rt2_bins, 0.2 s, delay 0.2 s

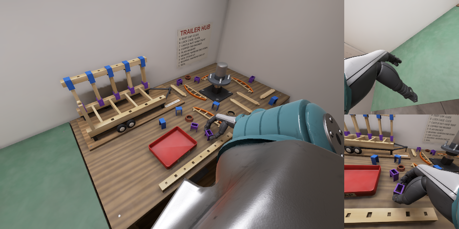R 218 -520 33, 35 45 -82, 79 -62 0, 32, tips 15 23 125, 21 70 126, 4 70 125. L 471 378 242, 0 0 -100, -100 0 0, 96, tips 15 12 123, 21 -106 124, 4 -106 125. Base. Head -54 44. Camera 98 -67 564, 42 -59 -69, -81 -58 0

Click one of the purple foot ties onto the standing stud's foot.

0 128 128 128 128 128 128 218 128 129 127 128 128 127 128 129 128 128 128 128 128 128 128 0 128 128 128 128 128 128 128 128 128 128 128 128 128 128
